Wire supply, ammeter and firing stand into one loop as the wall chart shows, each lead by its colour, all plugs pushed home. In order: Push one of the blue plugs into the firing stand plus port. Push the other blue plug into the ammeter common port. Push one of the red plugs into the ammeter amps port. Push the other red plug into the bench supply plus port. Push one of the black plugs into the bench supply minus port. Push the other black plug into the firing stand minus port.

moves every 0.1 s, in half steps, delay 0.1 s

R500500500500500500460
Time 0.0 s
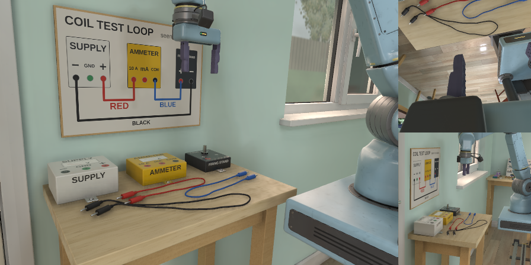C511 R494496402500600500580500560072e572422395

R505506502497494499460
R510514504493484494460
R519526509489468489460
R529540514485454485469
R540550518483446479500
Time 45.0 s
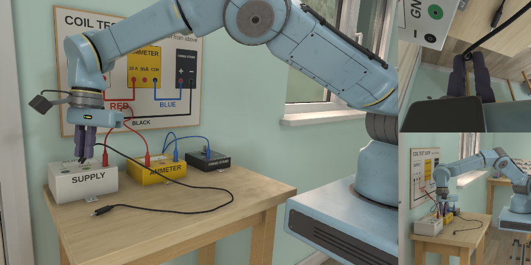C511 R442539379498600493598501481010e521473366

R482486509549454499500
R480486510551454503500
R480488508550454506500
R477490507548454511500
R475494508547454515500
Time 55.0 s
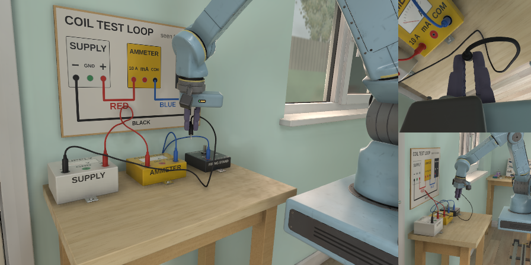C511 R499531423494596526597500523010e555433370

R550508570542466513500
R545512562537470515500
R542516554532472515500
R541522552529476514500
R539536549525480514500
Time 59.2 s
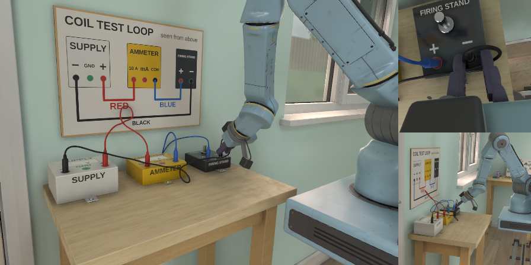C511 R518554449459571557580499560020e537445384

R511472478497500499500
R516454470491500495500
R521440468487500488531
R525436470478500483500
R521442476472500479500
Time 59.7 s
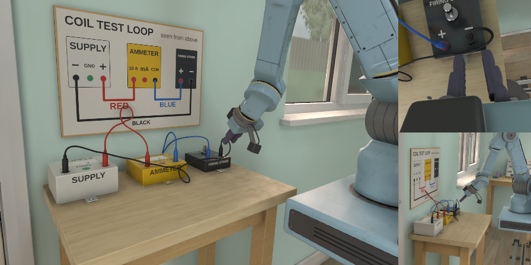C511 R523541441464580549580499560031e558429381

R517442482471500477540
R515438483472500479528
R513438488475500480500
R508448494481500486500
R503462497491500493500
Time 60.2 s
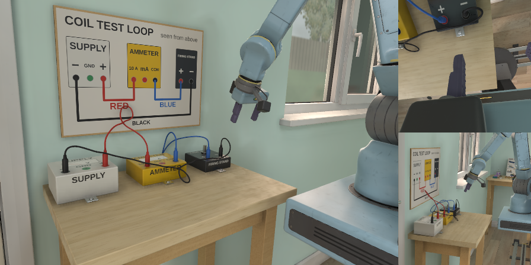C511 R527525437480594528580499560072e581418389

R500480500
hold
hold
R500500500
hold
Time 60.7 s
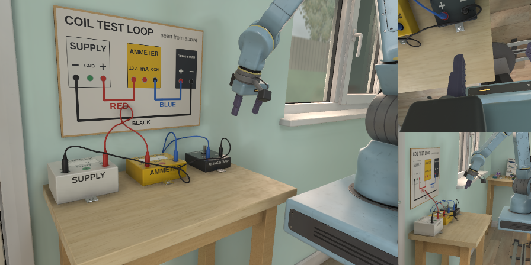C511 R527523437481594527580499560072e584418389

hold
hold
hold
hold
hold
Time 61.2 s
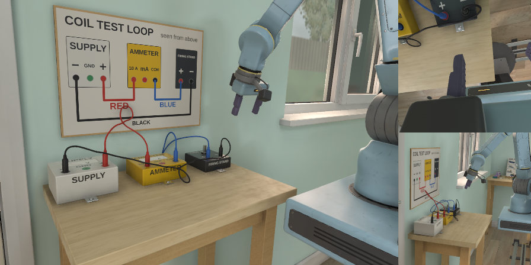C511 R527523437481594527580499560072e584418389

done
